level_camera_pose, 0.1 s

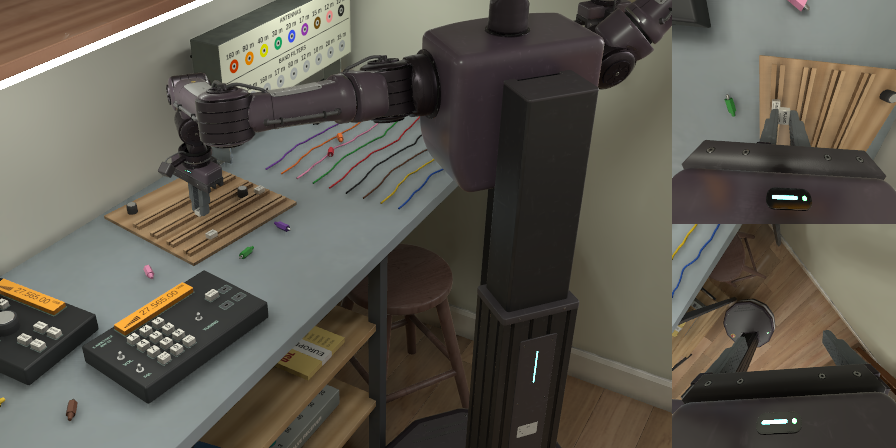R 586 708 1842, 0 100 0, 95 0 31, 110. L -321 938 1574, -5 100 8, -77 -9 64, 15. Base. Camera 1038, -1 53 85, 100 3 0
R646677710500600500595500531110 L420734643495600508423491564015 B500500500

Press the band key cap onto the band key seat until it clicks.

R646677711 L425734630496599510423491564000
